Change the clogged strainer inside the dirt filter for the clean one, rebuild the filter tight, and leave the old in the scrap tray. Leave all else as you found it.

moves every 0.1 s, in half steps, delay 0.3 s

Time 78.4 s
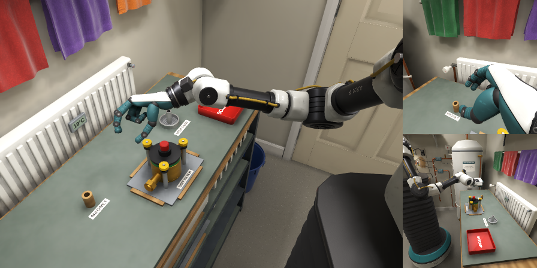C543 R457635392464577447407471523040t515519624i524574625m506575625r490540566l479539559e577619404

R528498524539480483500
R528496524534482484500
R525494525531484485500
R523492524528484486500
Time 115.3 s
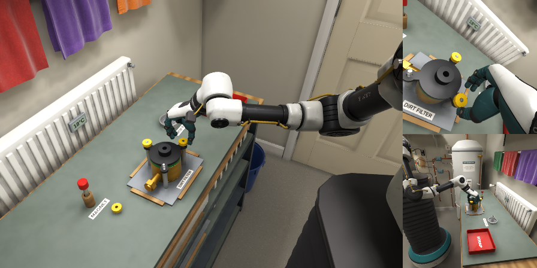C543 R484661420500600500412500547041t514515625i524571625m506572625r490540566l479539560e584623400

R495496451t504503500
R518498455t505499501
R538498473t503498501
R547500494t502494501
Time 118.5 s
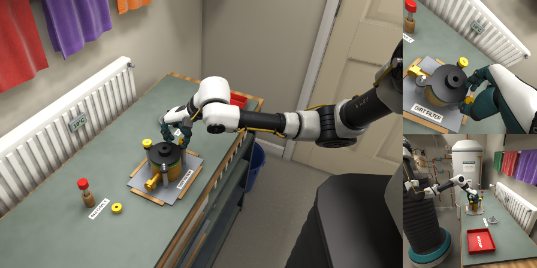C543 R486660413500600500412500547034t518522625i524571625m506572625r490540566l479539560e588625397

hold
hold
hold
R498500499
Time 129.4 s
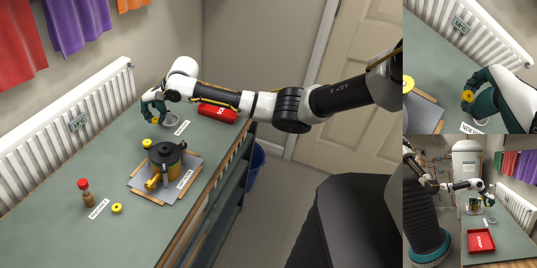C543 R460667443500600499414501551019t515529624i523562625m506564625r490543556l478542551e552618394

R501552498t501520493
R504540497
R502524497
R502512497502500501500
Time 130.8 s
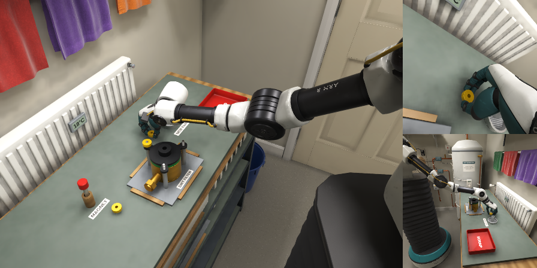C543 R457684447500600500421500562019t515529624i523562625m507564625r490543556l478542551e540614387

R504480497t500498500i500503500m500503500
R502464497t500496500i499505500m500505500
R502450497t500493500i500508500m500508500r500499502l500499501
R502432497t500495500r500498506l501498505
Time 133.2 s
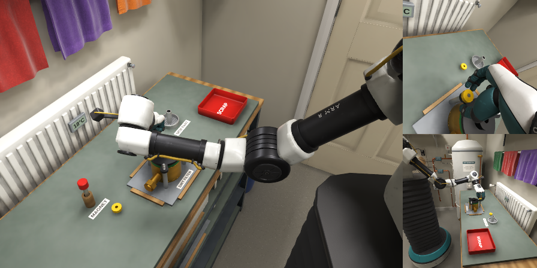C543 R460661411500600500502500600036t515521624i523572625m507573625r490540566l478539559e537622363

hold
hold
R504494497
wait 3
R504496497t500509500i500496500m500495500
hold
R504496497500498500500t500504500i500496500m499495500
Rt500503500i500496500m500495500
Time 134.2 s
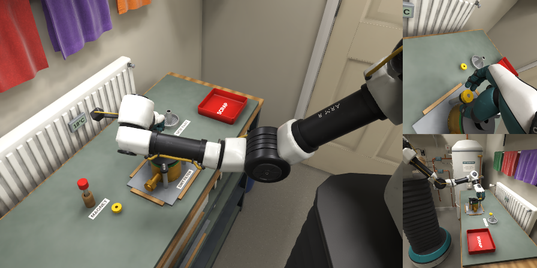C543 R460661411500600500502500600033t515523624i523571625m507571625r490540566l478539559e537622363

R503496499502492501500t500498500i500496500m500495500
R503496499502482501500t500499500i500498500m500499500
R501498498500452500500t501507498i500498499m500497498r500500499l501500499
R502498497500420500500t501517495i499495498m499494497r500500497l501500497
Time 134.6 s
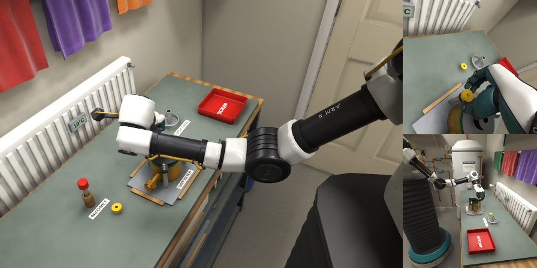C543 R461661411500600500501500600023t515528624i523567625m506566626r490540566l478539559e538623363

R504496497500400500500t502522493i499492497m499491496
R504494500500396500500t501519494r500500497
R502496501500394500500t500518495i499491498m500491497r500500497l500500498
R503496499499394502500t499518495l500500498
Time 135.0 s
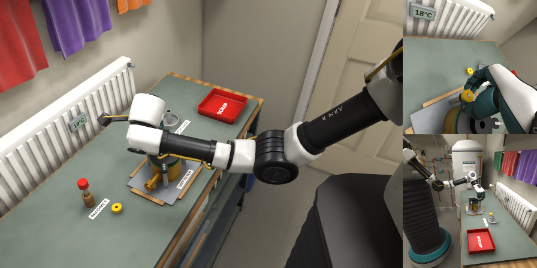C543 R461661411500600500464500593020t516530624i523565625m506565625r490540564l479540557e548628368

R503496499499394502500t498518494i499492498r500500497l500501498
R503496499499400502500r500501497l501501498
R501494498499434502500
Rr500501498l500501498
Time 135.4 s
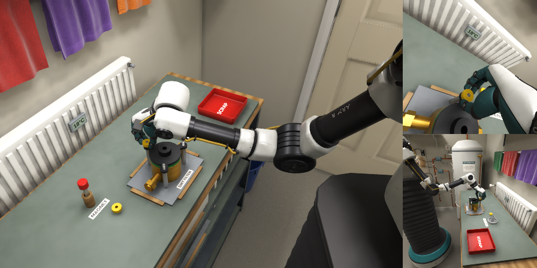C543 R461661411501600500411500546019t517531624i524565625m506565625r490540561l479540555e559628382

R501496498500494500500
Rt498511496i499495498m500493497r499501498l500501498
Rl500501499
Rt499506499i500497500m500497499
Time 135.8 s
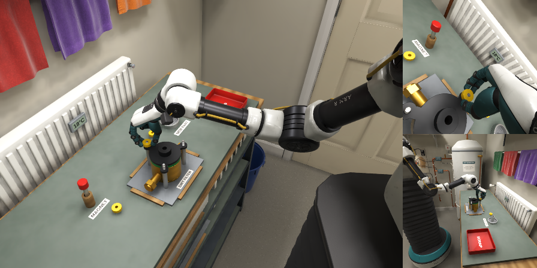C543 R461661411500600500400500509019t516531624i524565625m506565625r490541558l479541552e561626388

Rt500501500i500500501m500500501r501500501l500499501
R492496510t500499500i500502500m500502500l500499501
R477498526t500497500i500504500m500504500
R459496532t499495500i500507500m500506500r500499502l500500502
R449496522t498497499i500505500m500505500r499500504l501498503
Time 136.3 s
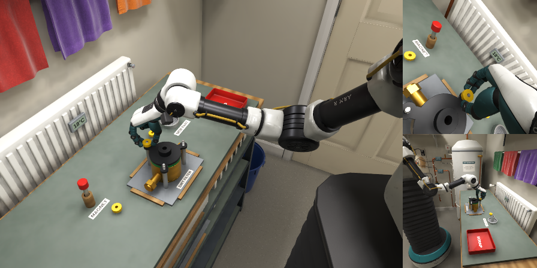C543 R460661412500600500400500509023t517528624i524566625m506566626r491541557l478541552e560625389

R449496497r499499503l500499502
R459496471t500503499l501498503
R480496454t501502500r500500502l501498503
R504496447r500500502
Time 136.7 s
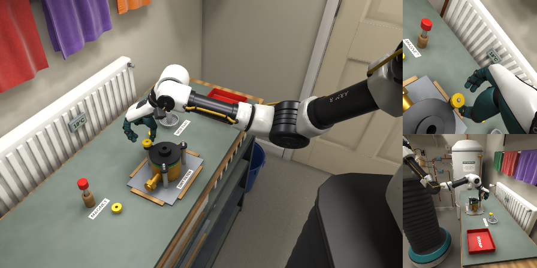C543 R454661417500600500400500509037t514519624i524571625m506571625r490541560l478540554e550621387

R529498456t505499501r500500502l500500502
R546500475t505496501r500500502
R548500504t504494502r500500502
R539500528t501493502r500500502l500501501
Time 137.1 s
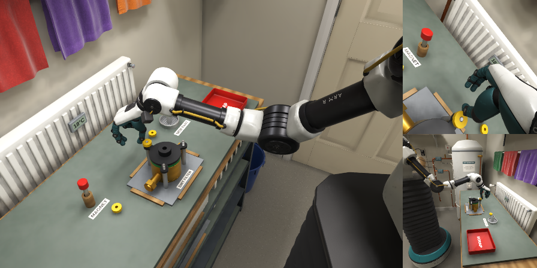C543 R450660410500600501400500509030t513526623i524572625m506572625r490540563l479538557e550624382

R518498542t498494501r500500502
R494498544t495497500
R473496533t494500500
R457496512t494504499
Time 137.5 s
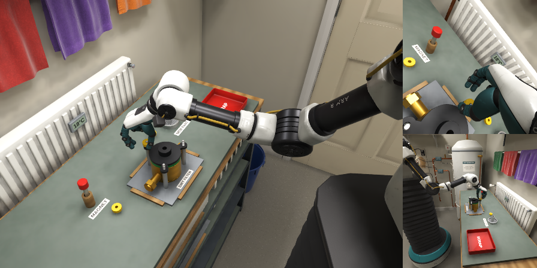C543 R458661412500600500400500510038t521518625i524572625m506572625r490540565l478539559e557625387

R456496485t497506499
R468496464t499507499
R492496452t502506500
R514496450t506504500
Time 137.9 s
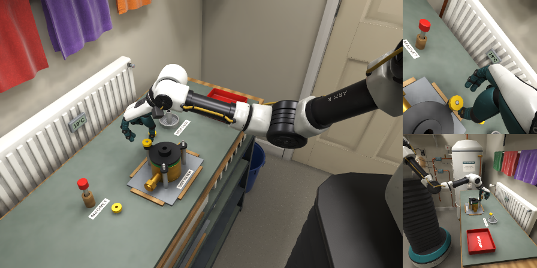C543 R451661416500600500400500509039t512518624i524572625m506572625r490540566l478539559e549621386

R536498463t507499501
R549500486t506495501
R547500515t503494501
R532500536t500494501
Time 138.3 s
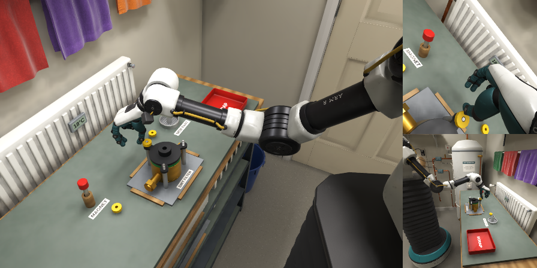C543 R451660408500600500400500509029t514528624i524572625m506572625r490540566l478539559e551624382

R509498546t497495500
R485496544t494497500
R465494526t493502499
R453494502t494506499
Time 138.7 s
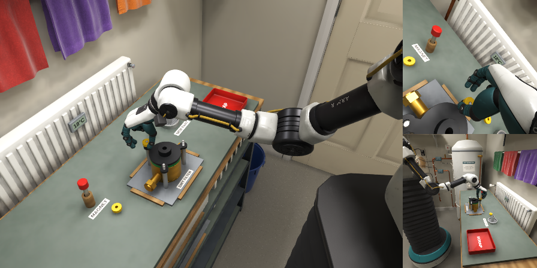C543 R458661413500600500400500510039t521518625i524572625m506572625r490540566l478539559e557624388

R459496475t498507499
R474496456t501506500
R499496452t504506500
R523496454t506502501
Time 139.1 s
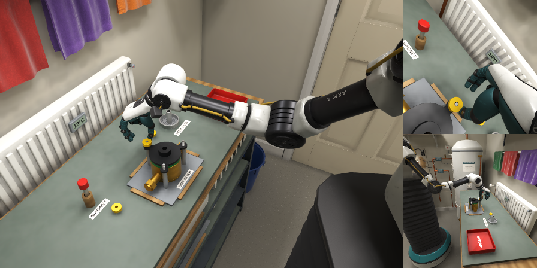C543 R451661416500600500400500509038t510519624i524572625m506572625r490540566l478539559e549621386

R542500473t507498501
R551500499t505494501
R544500524t502492501
R523498540t499493501
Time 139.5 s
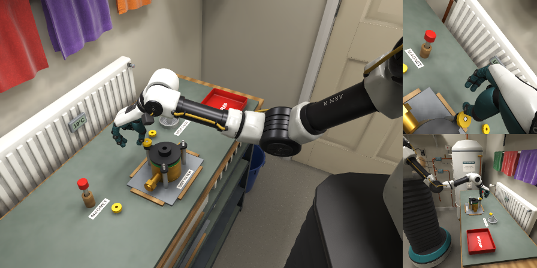C543 R452660408500600500400500509028t515529623i524572625m506572625r490540566l478539559e552625382

R498498545t496494501
R474496538t493498500
R461496517t493503500
R454494493t495507499
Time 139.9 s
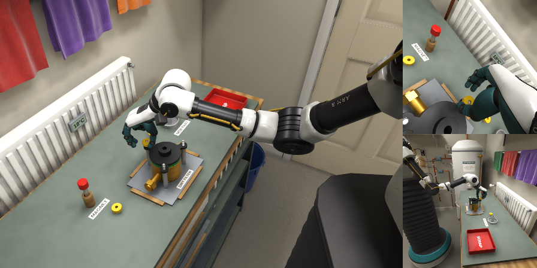C543 R458661412500600500400500510038t521518625i524572625m506572625r490540566l478539559e557624388

R463494468t499509499
R482494454t502507499
R508496449t505506500
R534498459t507501501
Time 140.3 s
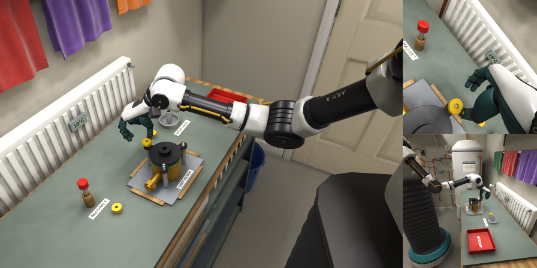C543 R451661416500600500400500509039t510518624i524572625m506572625r490540566l478539559e548621385

R546500482t506497501
R550500509t504493501
R535500531t501492501
R516498545t498491501
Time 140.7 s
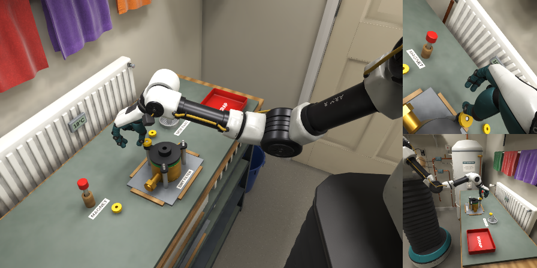C543 R452660408500600500400500509027t515529623i524572625m506572625r490540566l478539559e553625383

R491498545t494493501
R468496533t492499500
R456498505t495503500
R457496478t498504500
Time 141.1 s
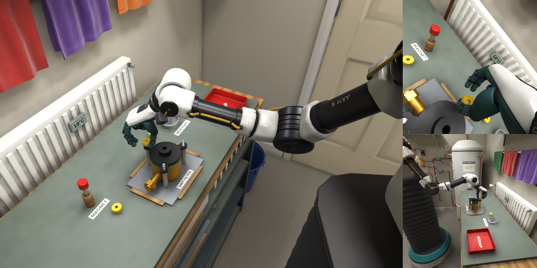C543 R458660414500600500400500510040t520517625i524572625m506572625r490540566l478539559e556623389

R474496460t500504500
R497496452t503503500
R522498457t504500500
R542500470t503498500
